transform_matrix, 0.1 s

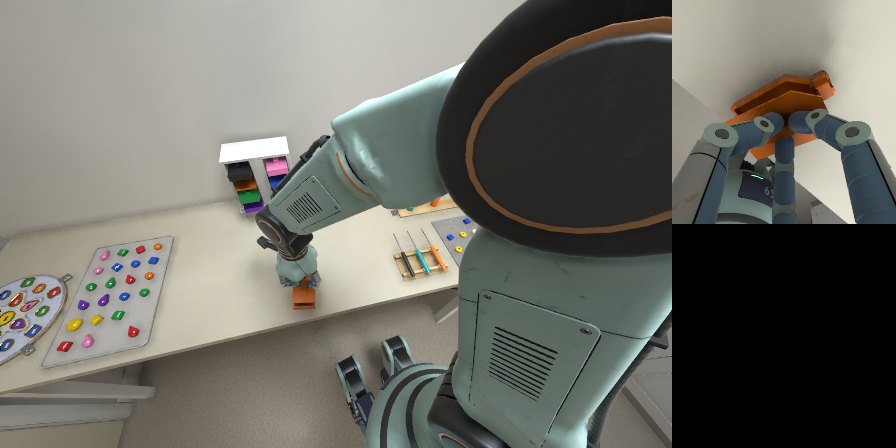R 307 173 62, 0 1 -100, 20 -98 -1, 10, tips 0 -9 147, 11 7 146, -14 9 147. Base. Camera 49 182 612, 57 -22 -79, -37 -93 0
matrix: 0.979 0.204 -0.004 0.307 0.204 -0.979 0.006 0.173 -0.003 -0.006 -1.000 0.062; gripper: 0.010; thumb: 0.000 -0.009 0.147; index: 0.011 0.007 0.146; middle: -0.014 0.009 0.147
base: 0.000 0.000 0.000

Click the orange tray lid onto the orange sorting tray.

matrix: 0.975 0.221 -0.029 0.307 0.221 -0.975 0.015 0.176 -0.025 -0.021 -0.999 0.054; gripper: 0.000; thumb: -0.001 0.000 0.143; index: 0.003 0.002 0.142; middle: -0.003 -0.001 0.141
